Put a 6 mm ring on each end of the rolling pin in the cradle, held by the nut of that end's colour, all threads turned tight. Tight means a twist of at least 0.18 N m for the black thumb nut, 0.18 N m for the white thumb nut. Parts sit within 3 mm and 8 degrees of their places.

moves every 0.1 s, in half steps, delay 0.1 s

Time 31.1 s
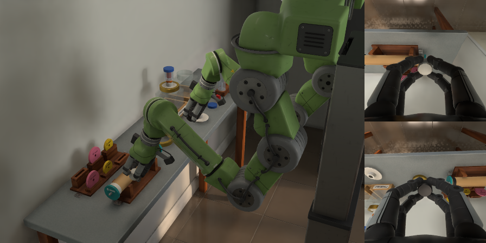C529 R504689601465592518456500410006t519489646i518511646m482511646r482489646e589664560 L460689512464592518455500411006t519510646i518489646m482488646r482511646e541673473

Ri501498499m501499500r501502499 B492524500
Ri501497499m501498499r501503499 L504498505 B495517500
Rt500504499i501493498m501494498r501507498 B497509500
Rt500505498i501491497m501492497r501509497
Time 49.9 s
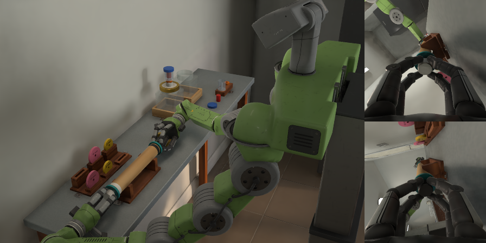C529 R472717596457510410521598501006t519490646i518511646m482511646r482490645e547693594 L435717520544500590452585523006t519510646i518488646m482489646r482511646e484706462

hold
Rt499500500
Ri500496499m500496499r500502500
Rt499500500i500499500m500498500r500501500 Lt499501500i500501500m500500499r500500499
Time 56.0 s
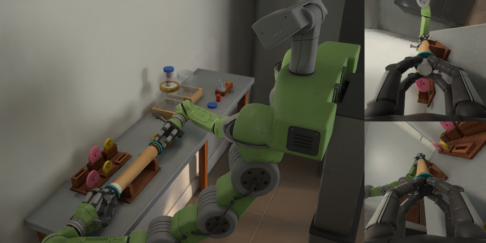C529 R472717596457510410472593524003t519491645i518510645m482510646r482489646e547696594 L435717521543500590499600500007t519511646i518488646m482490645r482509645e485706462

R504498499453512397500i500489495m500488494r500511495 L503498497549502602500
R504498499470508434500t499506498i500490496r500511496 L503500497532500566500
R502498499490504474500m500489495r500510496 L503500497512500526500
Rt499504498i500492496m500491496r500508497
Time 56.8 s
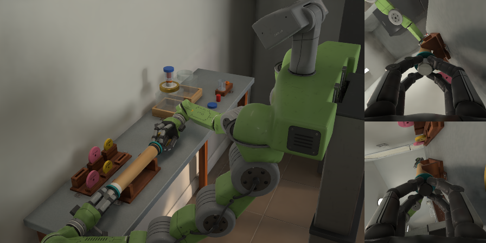C529 R472717596457511410522598501005t519490646i518511646m482511646r482489646e547692595 L435717521544500590452584523007t519511646i518488646m482490645r482509645e485706462

Rt499503499i500494498m500494497r500505498 L502498499500500500500
hold
hold
hold
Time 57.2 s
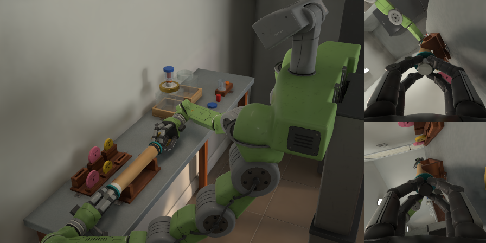C529 R472717596457511410522598501005t519490646i518512646m482511646r482489645e547692595 L435717521544500590452584524007t519511646i518488646m482490645r482509645e485706462

Rt500502499i500496498m500496498r500503499 Lt500494498i500509497m500505498r500494498
Rt500501500i500499500m500499500r500501500 Lt500499500i500502500m500501500r500499500
Rt500499500i500501500m500501500r500499500 Lt500501500i500499500m500499500r500501500
Rt500498500i500502500m500502500r500498500 Lt500501500i500499500m500499500r500501500
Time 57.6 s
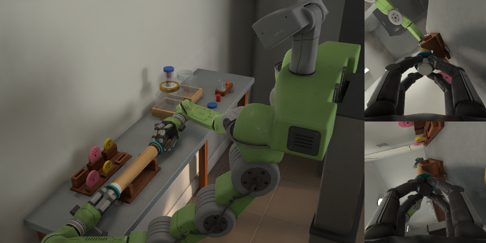C529 R472717596457511410522598501007t520490646i518513647m482512647r482488645e547692595 L435717521544500590452584523010t519513646i518487646m482489645r482511645e485706462

Rt500497500i500502500m500502500r500498500 Lt500502499i500498499m500498499r500501499
Rt500497500i500503500m500503500r500497500 Lt500502500i500498500m500497500r500502500
Rt499494501i500506500m500506500r500493501 Lt499504500i500496500m500496500r500504500
Rt499493501m500507500r500492501
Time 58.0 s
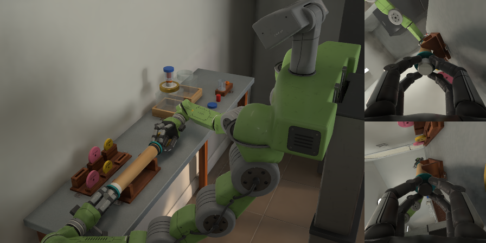C529 R472717596457511410522598501013t520486646i518515647m482514646r482486645e547692595 L435717521544500590452584523014t519515646i518485646m482487645r482512645e485706462

Ri500503500m500504500r500492501 Li500499500r500503500
Rt500498500r500498501
R504498499507498517500r500501500 L503498497491500484500t500501500i500499500m500498501r500502501
R504498499528492559500r500502500 L503500497472500441500m500497501r500502501
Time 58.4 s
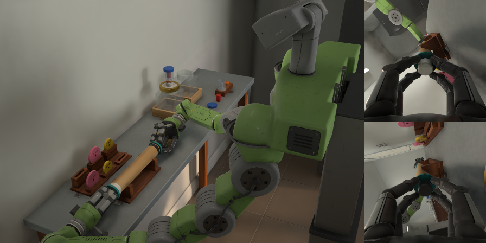C529 R472717596457511410517598504022t519481647i518519647m482519646r482479647e547692595 L435717521544500590456587521019t518518646i518483646m482484645r482516645e485706462

R501498498544488593500 L503500497456500407500m500497501r500503501
R501498498548488605500 L501498498450500396500
R502498499548488607500 L501498498450500394500t500501501
R504500499550488606500 L502500499449500392500
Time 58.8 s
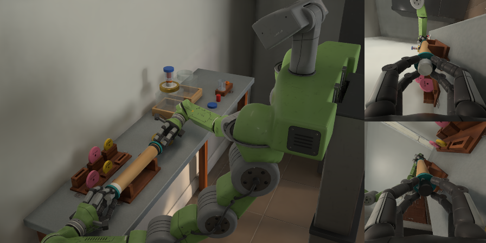C529 R472717596457511410446576535022t519481646i518519647m482519646r482481646e547697594 L435717520544500590528595486021t518518646i518482646m482482646r482518646e484705462

R504498499550488606500 L502498499450500394500
R502498499550486606500 L502498499450500394500
R502498499550486606500 L504498499450500394500
R501498498548488607500 L504498499450500394500
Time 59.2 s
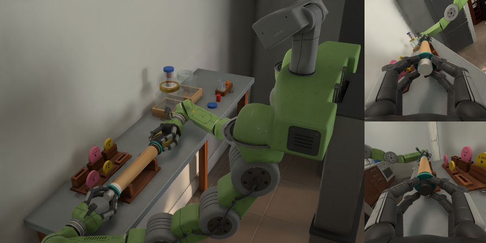C529 R472717596457511410411509544022t519481646i518519647m482519646r482481646e548700594 L435717520544500590580545461022t518519647i518482646m482482646r482519646e484703462

R501500498548488607500 L501498498449500392500
R502498499550488606500 L501498498449500392500
R502498499550488606500 L502498499450500394500
R504500499550488606500 L502498499450500394500e496484501
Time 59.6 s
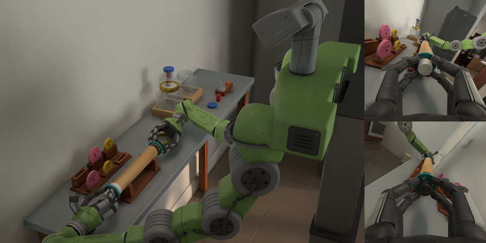C529 R472717596457510410441421519022t519481646i518519647m482519646r482481646e548704593 L435717520544500590577448462022t518519647i518482646m482482646r482519646e483699462

R504498499550488606500 L504498499448500394500
R502496499550486606500 L504498499448500394500
R502496499550486606500 L502498499450500394500
R501500498550488606500e497498503 L502498499450500394500e490480501
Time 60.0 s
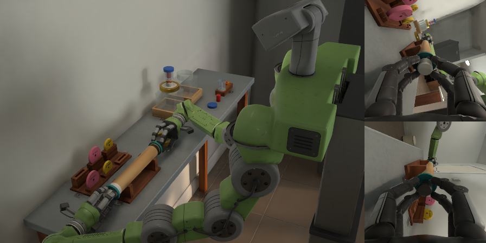C529 R472717596457510410507401485022t519481646i518519647m482519646r482481646e548705593 L435717520544500590522403490022t518519647i518482646m482482646r482519646e483695462

R501500498543490589500e498494501 L501498498457500411500e496494501
R504500499523494549500 L501498498478500452500
R504498499
hold
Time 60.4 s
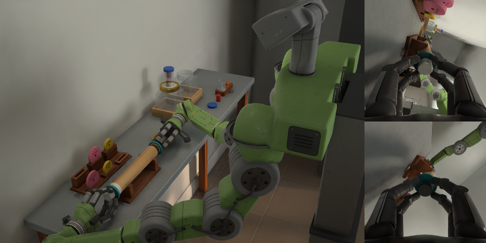C529 R472717596457510410555424465022t519481646i518519647m482519646r482481646e548705593 L435717520544500590471405514022t518519647i518482646m482482646r482519646e481693462

L504498499500500500500
hold
hold
Rt500504500i500495500m500496500r500504500 Lt500494500i500503501m500503501r500497501
Rt500505500m500495500 Li500504501m500504501r500496501
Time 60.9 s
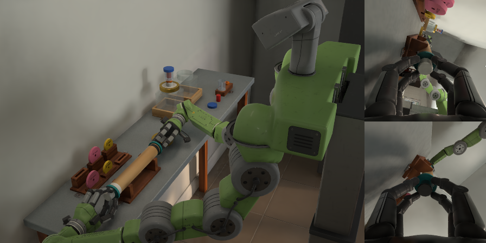C529 R472717596457510410555424465022t519481646i518519647m482519646r482481646e548705593 L435717520544500590471405514022t518519647i518482646m482482646r482519646e481693462

Ri500494500r500505500 Lt500494499i500504500m500505500r500495500
Rt500505500i500495500m500495500r500505500 Lt500498499
Rt500501500i500499500m500498500r500502500 Lt500496498i500505498m500505498r500495498
Rt500504499i500494498m500494498r500505498 Lt500494498i500507497m500506497r500493497
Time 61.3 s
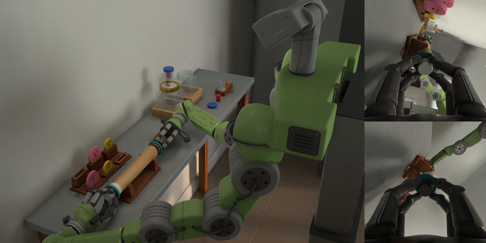C529 R472717596457510410555424465010t519487647i518513647m482514647r482486647e548705593 L435717520544500590471405514012t519513646i518485647m482487646r482514646e481693462

Rt500507496i500488494m500488495r500511495
Rt500509496i500485493m500486494r500513494 Lt500494498i500508497m500506498r500494498
R502498499493502483500m500487494 L502498499507498517500t500493497i500510496m500508497r500493497
R502498501474508441500t499508497i500486494m500486494r500514494e499504502 L502500499526498559500t500492497i500511496m500509497r500492497e502506499
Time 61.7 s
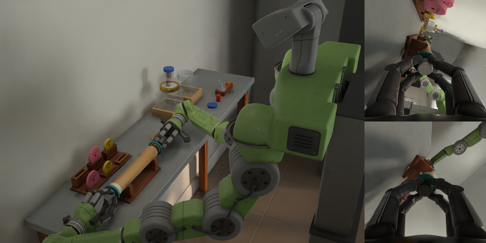C529 R472717596457510410554423466005t519489645i518510645m482511646r482488645e548705593 L435717520544500590472405513009t519511646i518487646m482489645r482511645e481693462

R502500501458512408500i500487494e499502502 L501500498542500594500t500493497i500509497m500507497r500493497e504524501
R502500501450514396500m500487494 L501498498550500606500t499493497i500510496m500507497r500491496
R502500501449514392500 L501498498551500608500t499492496i500512495m500509495r500489495
R502500501449512392500 L501498498551500608500t499491496i500514494m500511495r500488495
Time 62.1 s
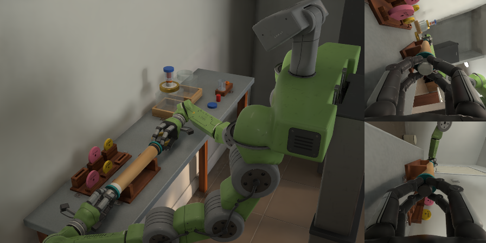C529 R472717596457511410490401493004t519490645i518509645m482511645r482489646e548705593 L435717521543500590538409482006t519510646i518488645m482491645r482510645e483698462

R502500501449514392500 L501498498551502608500
R502500501449514392500 L501498498551502608500
R502500501449514392500 L501498498551500608500i500513494
R502500501451514391500 L501498498551500608500
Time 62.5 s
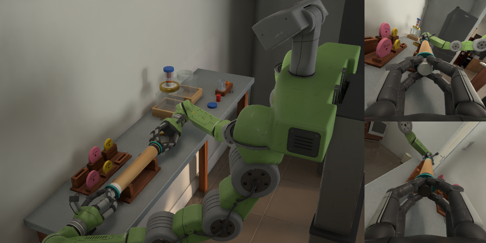C529 R471717596457510410424443530002t519491645i518509644m482511645r482488646e548703593 L436717521543500590588477458005t519509645i518489645m482491645r482509645e484702462

R504502501451514391500 L501498498551500608500
R504500501451514391500 L501498498550500606500
R504500501451512391500 L501498498551500608500
R504500501451512391500 L501498498551500608500
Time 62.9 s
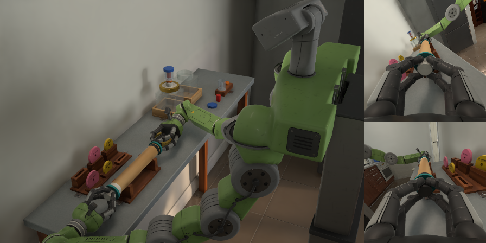C529 R471717596457510410415528544001t519492644i518509644m482511646r482488646e548699593 L435717521543500590572561466005t519509645i518489645m482491645r482509645e485705462

R504500501451512391500 L501498498549500609500
R504498501452512393500 L503498497549500609500
R504498501451512391500 L503498497551500608500
R504498501451512391500 L503498497551500608500
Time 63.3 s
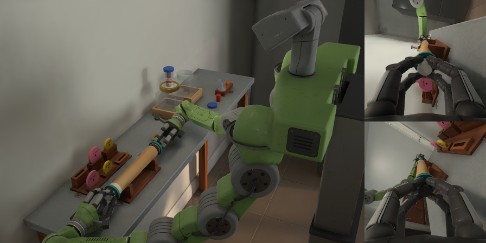C529 R471717596457510410480596520001t519492645i518509645m482511646r482489645e546690595 L435717521543500590491600505005t519509645i518489645m482491645r482509645e485707462

R504498501459512410500 L503498497541500590500
R504498501479506450500 L503498497521500550500
hold
hold
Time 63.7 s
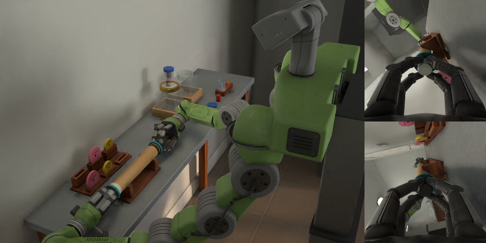C529 R471717596457510410521598501002t519492645i518509645m482511645r482489645e545685596 L435717521543500590452585523005t519509645i518489645m482491645r482509645e485708462

L504498499500500500500t499492497i500512496m500510496r500490496
hold
hold
hold
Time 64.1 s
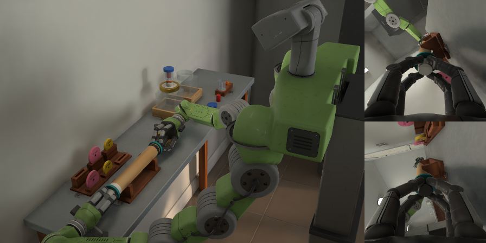C529 R471717596458510410521598501002t519492645i518509645m482511645r482489645e545685596 L435717521543500590451584523005t519510646i518489646m482491645r482509645e486708462

L504498499500500500500
hold
hold
hold
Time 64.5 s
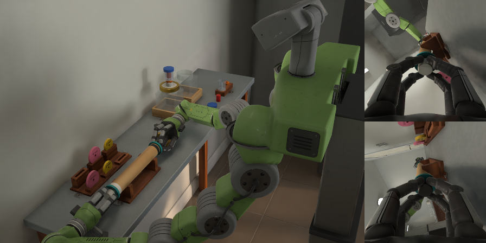C529 R471717596458510410521598501002t519492645i518509645m482511645r482489645e545685596 L435717521543500590451584523005t519510646i518489646m482491645r482509645e485708462

hold
Rt499504498i500489495m500489495r500510496 Lt499493497i500510495m500508496r500491496
Rt499499500i500496498m500496498r500504499 Lt499499499i500504498m500502499r500498499
Rt499492501i500506500m500504500r500495501 Lt499506500i500495500m500493501r500506501
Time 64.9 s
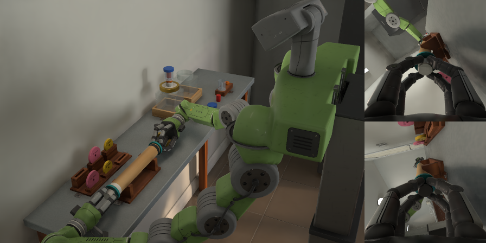C529 R471717596458510410521598501002t519491645i518510645m482511645r482489645e545685596 L435717521543500590451584523005t519510646i518489645m482491645r482510645e485708462

Rt499490502i500509501m500508501r500492502 Lt499509501i500492502m500490502r500509502
Rt499490502i500510501m500508501r500492502 Lt500508501i500492502m500489502r500509502
R502498499500502500500t500493501i500507501m500506501r500493501 L502498499i500494501r500508501
Rt500499500i500503500m500502500r500498500 Lt500501500i500498500m500498500r500503500
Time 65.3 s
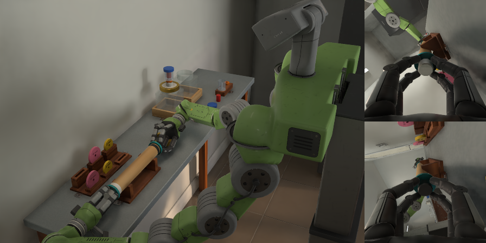C529 R472717596457511410522598501022t518481647i518518646m482518646r482482646e546685596 L436717521543500590451584523021t518519647i518482647m482481647r482518647e486708462

R502498499i500500501 Lr500500499
R502498499510498520500i500499500r500501500e499514498 L502498499490500480500r500499500
R502498499528492559500 L501500498472500440500r500499500
R504498499543488589500 L503500497458500408500
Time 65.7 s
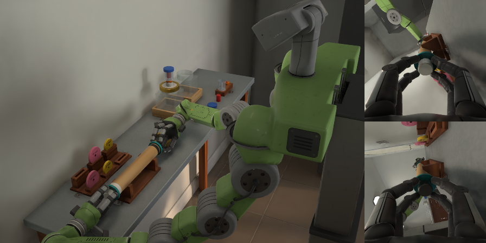C529 R472717596457511411510599507023t518481647i518520647m482519646r482481646e546686596 L435717521543501590462591517023t518519647i518480647m482480646r482520647e485708462

R502498499549488602500 L502498499453500397500
R501498498548488607500 L502498499450500394500
R503498497548488607500 L502498499450500394500
R504500499550488606500 L502500499450500394500
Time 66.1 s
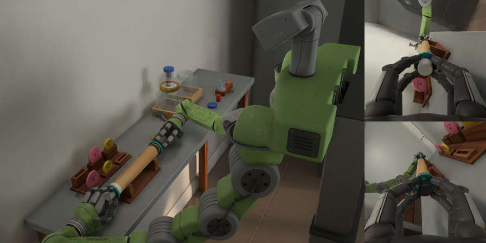C529 R472717596457511411432561540023t518481647i518519647m482519646r482481646e547695594 L435717521543500590546586477023t518519647i518480647m482480646r482519647e485706462

R502500499550488606500 L502498499449500392500
R502498499550486606500 L503498497450500394500
R502498499550486606500 L503498497450500394500
R502498499550488606500 L502498499450498394500
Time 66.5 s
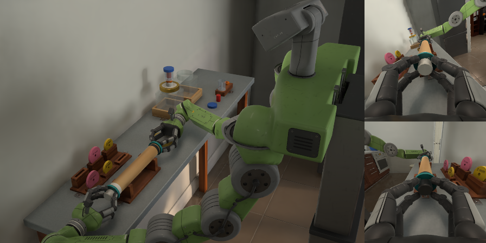C529 R472717596457511410411476540023t518481647i518519647m482519646r482481646e548700593 L436717521544501590589513457023t518519647i518480647m482480646r482519647e484703462

R501498498550488604500 L502498499450498394500
R501498498550488606500 L504498499451500391500
R502498499550486606500 L502498499452500393500
R504498499550486606500 L502498499450500394500
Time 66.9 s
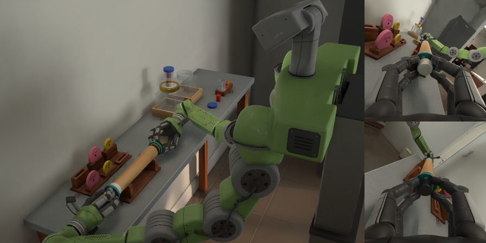C529 R472717596457511411449415515023t518481647i518519647m482519646r482481646e548703593 L436717521543500590571439465023t518519647i518480647m482480646r482519647e484700462

R502498499550488606500 L502498499450500394500
R502498499550488606500 L501498498450500394500
R504498499550488606500e501502502 L503498497450500394500e494482500
R504498499543490589500e498508501 L504498499457500411500e498496501
